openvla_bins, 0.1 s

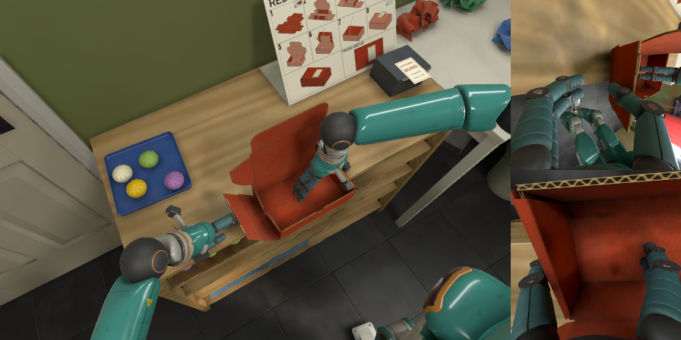R 175 27 787, 7 44 90, -87 46 -16, 126, tips 0 -75 146, 12 75 147, -12 74 146. L -69 131 683, 45 -5 89, 69 -61 -38, 34, tips 0 26 146, 12 -25 146, -12 -25 147. Base. Camera 1531, -5 -48 -88

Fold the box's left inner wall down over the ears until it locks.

128 128 128 128 128 128 255 128 128 128 128 128 128 128 128 128 136 122 126 128 128 128 69 128 128 128 128 128 128 128 128 128 128 128 128
